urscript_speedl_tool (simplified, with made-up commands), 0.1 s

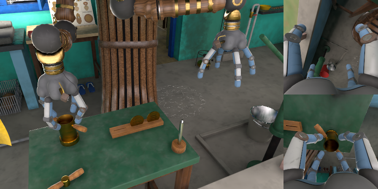R -268 492 619, 0 100 0, -96 0 28, 80, tips 0 -48 180, 48 0 179, -7 52 181, -48 0 179. L 358 425 833, 7 99 -12, -100 6 -5, 195, tips 0 110 179, 110 0 179, 0 -110 179, -110 0 179. Base. Camera 609, 0 54 84, 100 -1 0

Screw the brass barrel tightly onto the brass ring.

right: speedl(in_tool([-0.032, -0.157, -0.093, -0.03, -0.05, -0.28]), a=5)
right: rq_move(147)
right: set_thumb([0.000, 0.000, 0.000])
right: set_index([0.000, 0.000, 0.000])
right: set_middle([0.046, -0.029, -0.015])
right: set_ring([0.000, 0.000, 0.000])
left: speedl(in_tool([-0.006, 0.001, -0.004, 0.00, 0.00, 0.00]), a=5)
left: rq_move(0)
left: set_thumb([0.000, 0.000, 0.000])
left: set_index([0.000, 0.000, 0.000])
left: set_middle([0.000, 0.000, 0.000])
left: set_ring([0.000, 0.000, 0.000])
set_base([0.000, 0.000, 0.00])
